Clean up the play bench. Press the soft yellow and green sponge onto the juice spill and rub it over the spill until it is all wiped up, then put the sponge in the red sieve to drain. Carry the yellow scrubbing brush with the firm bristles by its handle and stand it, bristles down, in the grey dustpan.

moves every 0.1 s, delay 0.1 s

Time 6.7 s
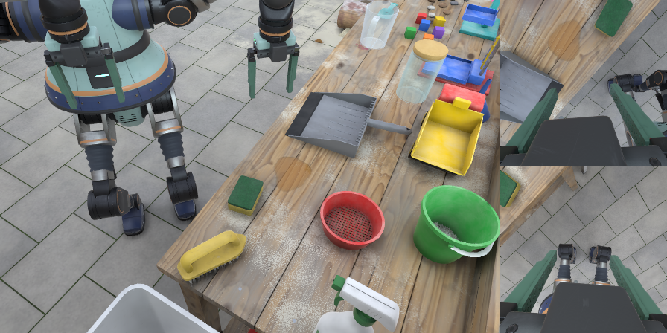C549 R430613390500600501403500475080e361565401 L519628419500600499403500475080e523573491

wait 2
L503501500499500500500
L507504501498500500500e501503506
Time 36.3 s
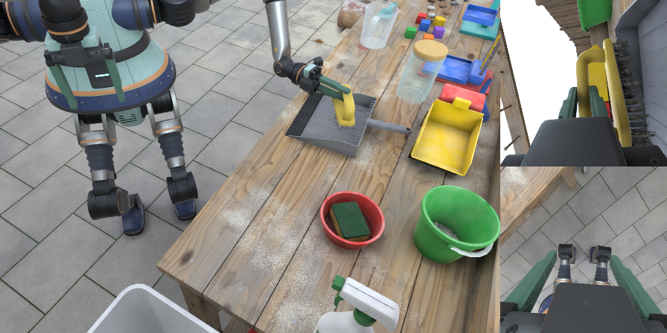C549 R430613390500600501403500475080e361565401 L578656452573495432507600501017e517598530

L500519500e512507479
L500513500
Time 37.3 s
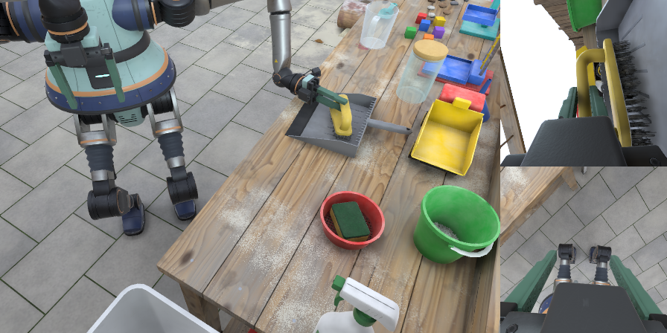C549 R430613390500600501403500475080e361565401 L578664452573496432507600501017e523602521

L500503500
L500502500
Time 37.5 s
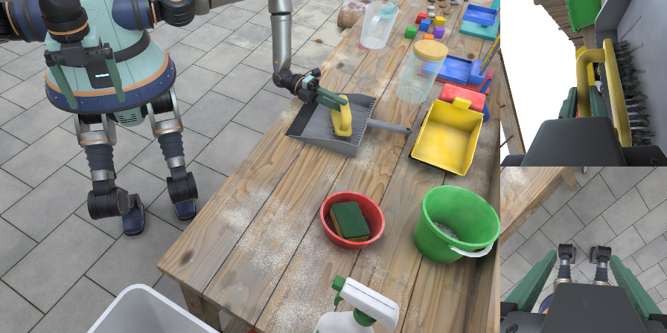C549 R430613390500600501403500475080e361565401 L578665452573495432507600501017e524602519

L500500500
hold
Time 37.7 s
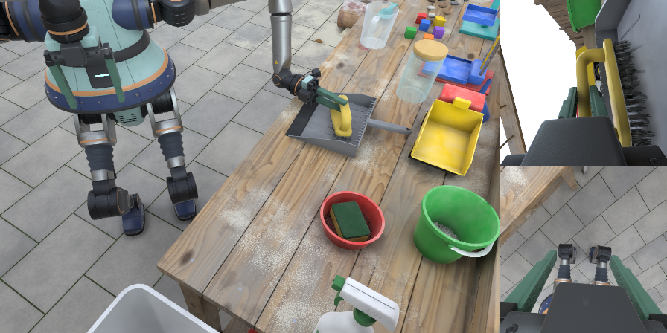C549 R430613390500600501403500475080e361565401 L578665452573495432508600501017e524602519

hold
hold
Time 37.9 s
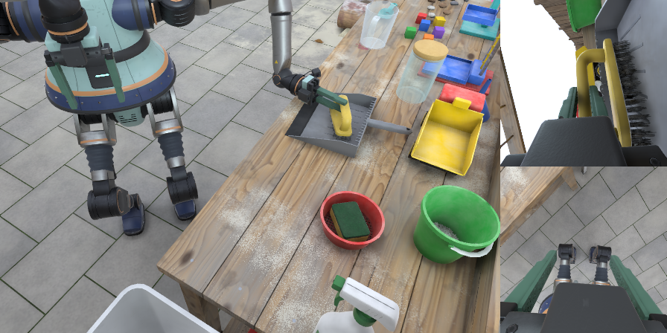C549 R430613390500600501403500475080e361565401 L578665452573495432507600501017e524602519

hold
hold
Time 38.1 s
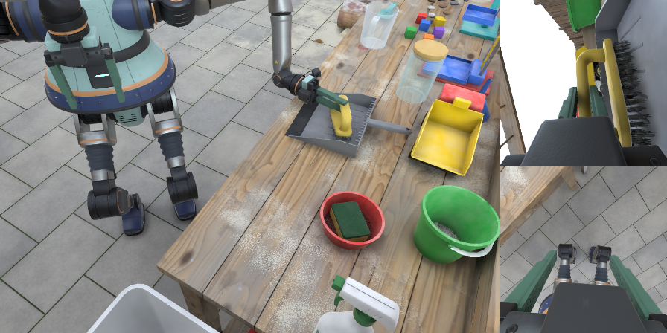C549 R430613390500600501403500475080e361565401 L578665452573495432507600501017e524602519

L500500500500500500511
hold
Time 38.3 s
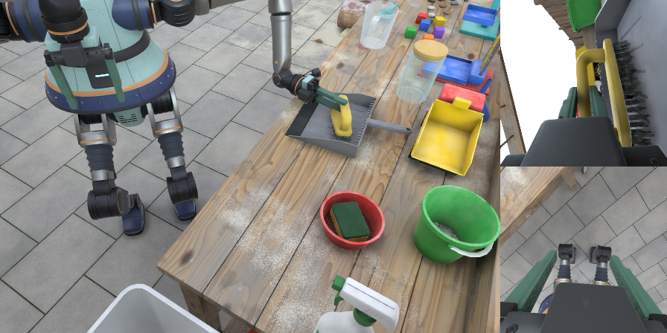C549 R430613390500600501403500475080e361565401 L578665452573495432507600501017e524602519

hold
hold
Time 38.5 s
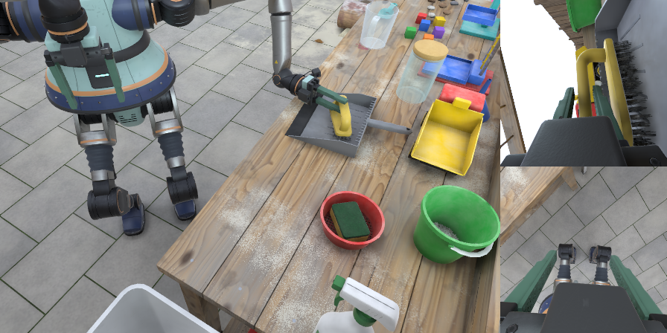C549 R430613390500600501403500475080e361565401 L578665452573495432507600501028e524602519

hold
L497500503
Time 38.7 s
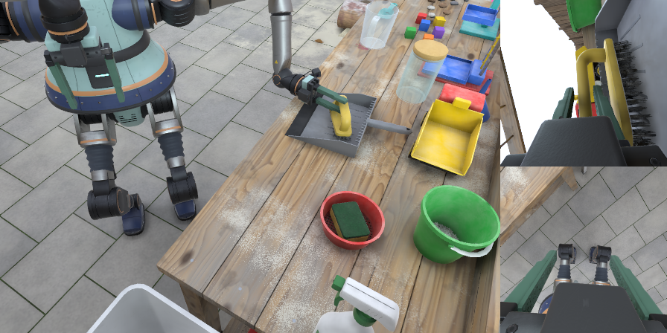C549 R430613390500600501403500475080e361565401 L578665452573495432507600501028e524602519

L493500506
L487500512
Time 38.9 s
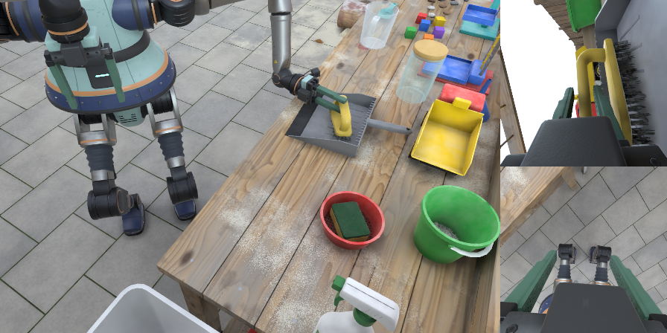C549 R430613390500600501403500475080e361565401 L577665453573495432507600501028e524602519

L483498516e498492503
L480493519e496487506
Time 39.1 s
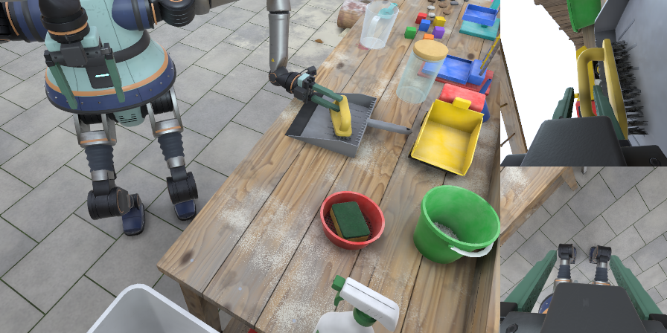C549 R430613390500600501403500475080e361565401 L574665456573495432507600501028e523601520

L480489519
L485486514
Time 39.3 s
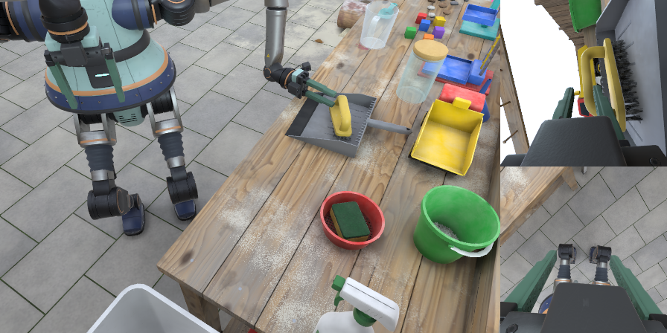C549 R430613390500600501403500475080e361565401 L569663460573496432507600501028e522598521

L492486508
L497492503
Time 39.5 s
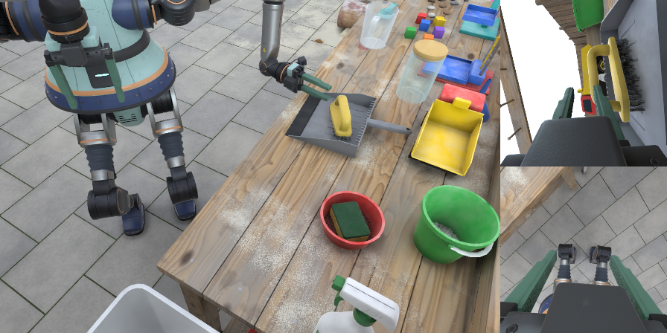C549 R430613390500600501403500475080e361565401 L566660463573496432507600501028e520595524

L499498500
hold
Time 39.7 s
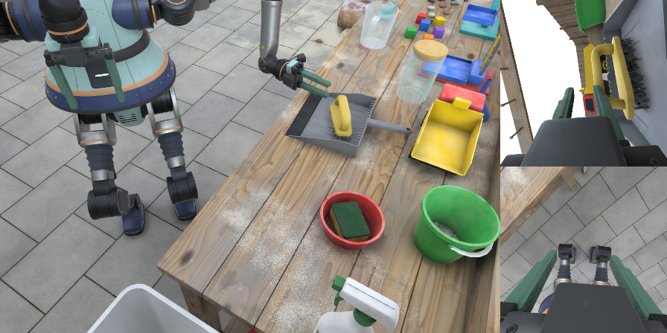C549 R430613390500600501403500475080e361565401 L566658463573495432507600501028e519593526

hold
L499493501501500501540
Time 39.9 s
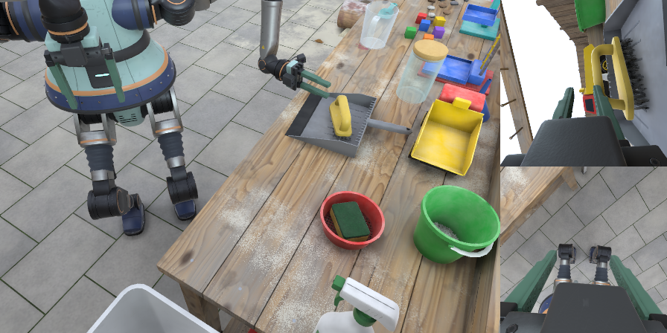C549 R430613390500600501403500475080e361565401 L566658463573495432507600501028e519593526

L498485503502500502540
L497473505503499504540
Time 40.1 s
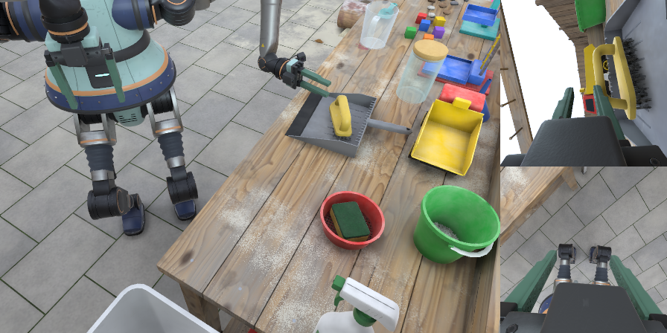C549 R430613390500600501403500475080e361565401 L566657463573496432507600502029e518592527

L497465504505499506540
L496462504506500506533
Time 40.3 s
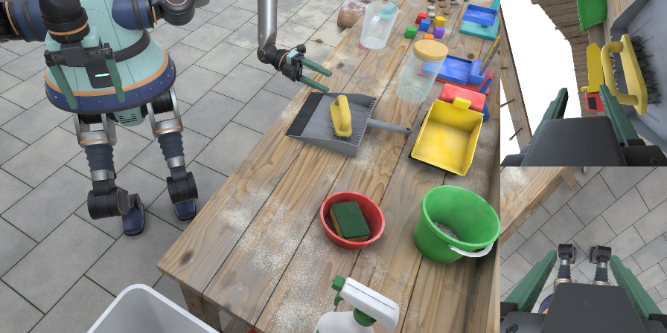C549 R430613390500600501403500475080e361565401 L565650465574501433502600505051e514586531

L495465504505500506500
L497475503503500504500
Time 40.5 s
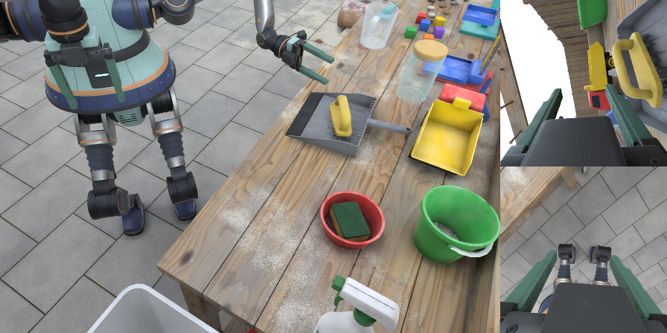C549 R430613390500600501403500475080e361565401 L564642465574508433498600510069e506576534

L498485501502501502500
hold
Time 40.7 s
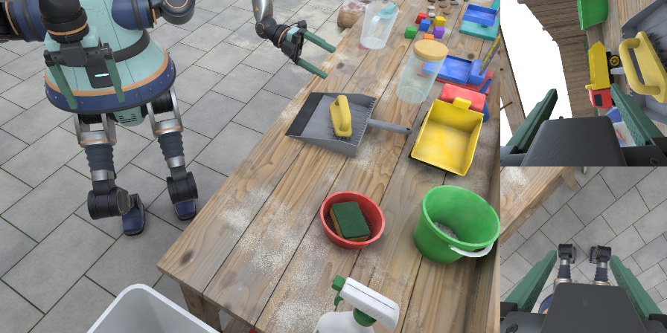C549 R430613390500600501403500475080e361565401 L563637466574512433495599512080e500569536

L500498500500500500500
hold
